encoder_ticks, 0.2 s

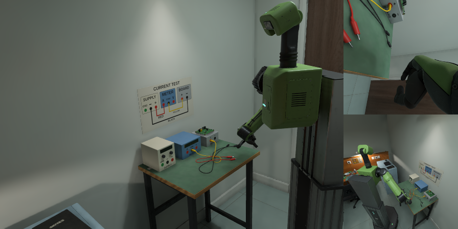R joints -54 47 118 -110 97, 3 -475 90, -67 -16 -72, 13 -99 11, 7, tips 17 31 106, 18 64 108, 6 43 74, -10 40 66. Torso joints 818. Base. Camera 527 1030 801, -1 -96 -29, -100 3 -8
1436,2584,3390,797,3151,7,17,31,106,18,64,108,6,43,74,-10,40,66,818,0,0,2048

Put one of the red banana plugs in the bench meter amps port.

1438,2583,3390,794,3149,8,17,31,106,18,64,107,6,43,74,-10,41,65,818,40,1,2089
